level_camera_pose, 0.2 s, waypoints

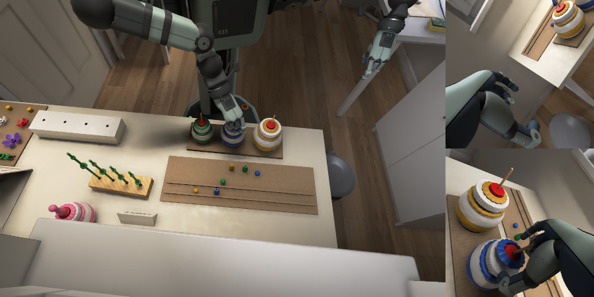R 50 613 417, 8 100 5, 53 0 -85, 42, tips 13 2 99, 13 77 99, 5 37 62, -9 34 55. L 453 517 557, 0 100 0, 27 0 96, 38, tips 13 -5 95, 13 -74 96, 5 -37 62, -8 -34 55. Base. Camera 1478, 2 88 47, 100 -2 0
R513653354508600505553500415042t500500500i500500500m500500500r500500500 L613629389500600500527500596038t500500500i500500500m500500500r500500500 B500500500

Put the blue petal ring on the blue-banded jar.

R513653354509600504539500408042i500499500r500499499 Li500500501
